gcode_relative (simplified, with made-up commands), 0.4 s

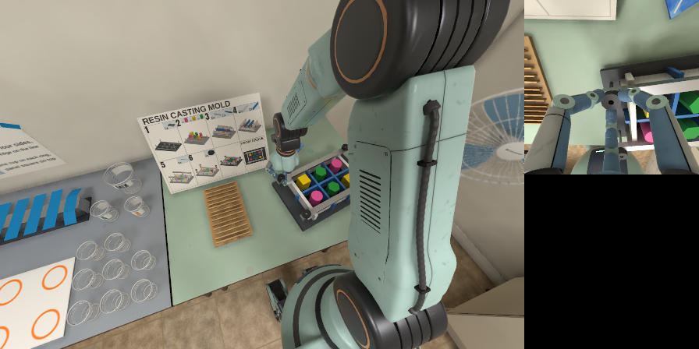R 390 -12 890, 0 1 -100, -49 -87 -1, 23, tips 0 -20 146, 17 10 146, -17 9 145. Base. Camera 38 187 1515, 51 -18 -84, -33 -94 0

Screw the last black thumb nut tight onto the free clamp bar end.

G91 G1 X-0.4 Y-0.8 Z-0.2 A-0.2 B0.2 C-34.5 S24.3
M100 (thumb) 1.0 -14.9 5.6
M100 (index) 18.4 7.3 8.8
M100 (middle) -16.0 10.1 7.2
